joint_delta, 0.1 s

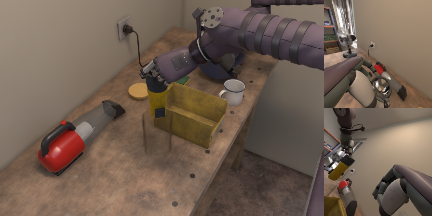R joints 38 25 28 80 67 57 -107, 689 -239 1170, 50 61 -62, 40 47 79, 0, tips 22 46 89, 16 42 140, 6 35 80, -9 32 70, -22 31 63. L joints -65 27 -54 85 140 -43 -69, 688 63 1221, 59 -30 -75, -45 -89 0, 41, tips 15 -2 140, 15 -78 141, 7 -37 65, -9 -36 57, -23 -36 52. Torso joints 517. Camera 309 670 1725, 38 -64 -67, -86 -51 0

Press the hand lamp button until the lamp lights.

Rt500500500i500500500m500500500r500500500l500500500 L500513494537475538537485t502473497i502526494m500500500r500500500l500500500
